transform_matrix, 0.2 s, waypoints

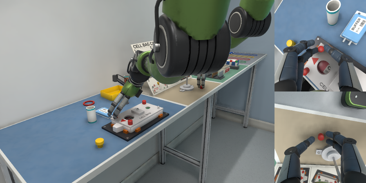R 453 -574 877, -1 5 -100, -24 97 5, 28, tips 0 -23 145, 12 22 147, -12 23 146. L 531 22 908, 36 49 -79, 50 -82 -28, 17, tips 0 18 146, 12 -23 146, -12 -10 147. Base. Camera -16 476 1248, 64 -69 -34, -74 -67 -5
right matrix: -0.971 -0.237 -0.009 0.453 -0.237 0.970 0.048 -0.574 -0.003 0.049 -0.999 0.877; gripper: 0.028; thumb: 0.000 -0.023 0.145; index: 0.012 0.022 0.147; middle: -0.012 0.023 0.146
left matrix: 0.790 0.498 0.359 0.531 0.294 -0.820 0.491 0.022 0.539 -0.283 -0.794 0.908; gripper: 0.017; thumb: 0.000 0.018 0.146; index: 0.012 -0.023 0.146; middle: -0.012 -0.010 0.147
base: 0.000 0.000 0.000

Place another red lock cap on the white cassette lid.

right matrix: -0.971 -0.237 -0.008 0.453 -0.237 0.970 0.045 -0.574 -0.003 0.046 -0.999 0.877; gripper: 0.029; middle: -0.012 0.022 0.146
left matrix: 0.790 0.498 0.358 0.532 0.293 -0.819 0.493 0.022 0.539 -0.285 -0.793 0.907; gripper: 0.002; thumb: 0.000 0.017 0.146; middle: -0.012 0.002 0.142
